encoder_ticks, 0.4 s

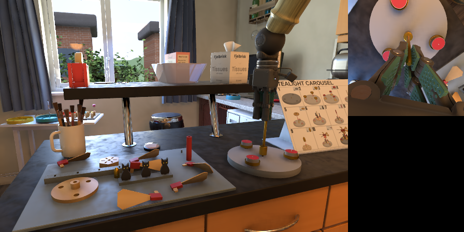R joints 164 28 -40 116 164 34 162, 475 -660 165, 2 0 -100, 26 96 0, 7. Torso joints 711. Base. Camera 390 101 311, 47 -86 -21, -88 -48 0
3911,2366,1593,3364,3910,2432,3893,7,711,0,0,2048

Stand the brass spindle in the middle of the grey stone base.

3911,2359,1595,3370,3914,2432,3899,0,711,0,0,2048
